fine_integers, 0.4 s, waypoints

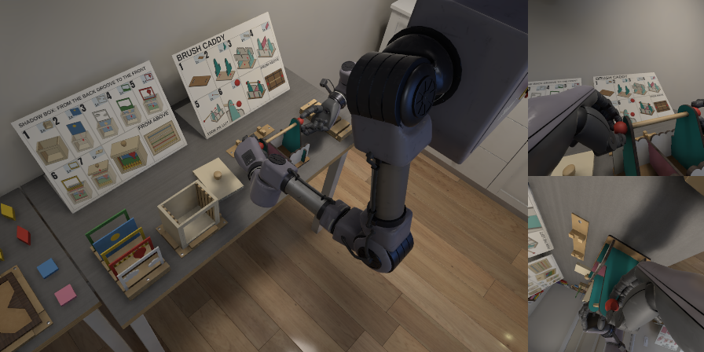R 397 -77 959, 11 93 34, -16 35 -92, 16, tips 15 31 124, 22 63 125, 5 61 124, -12 43 56, -28 40 51. L 404 109 963, 39 -62 -68, -87 0 -50, 15, tips 14 -32 124, 22 -64 125, 5 -60 125, -12 -43 56, -28 -40 51. Base. Camera -137 674 1828, 41 -46 -79, -70 -72 5
39670,-7730,95942,-12116,1954,698,1576,1456,3147,12377,2192,6338,12515,500,6109,12427,-1179,4294,5558,-2776,4024,5087,40354,10912,96256,17844,-21466,12003,1506,1449,-3229,12435,2202,-6444,12521,500,-6025,12496,-1175,-4257,5571,-2772,-4000,5065,0,0,0

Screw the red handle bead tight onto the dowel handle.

39623,-7683,96111,-10713,9487,6104,65,1857,5245,11677,2092,5038,12116,500,5409,12127,-1165,4277,5565,-2741,3978,5110,40345,10909,96262,17844,-21458,12020,61,1999,-5926,11337,2004,-4234,11614,500,-5594,12280,-1153,-4176,5623,-2730,-3925,5117,-3,13,-1
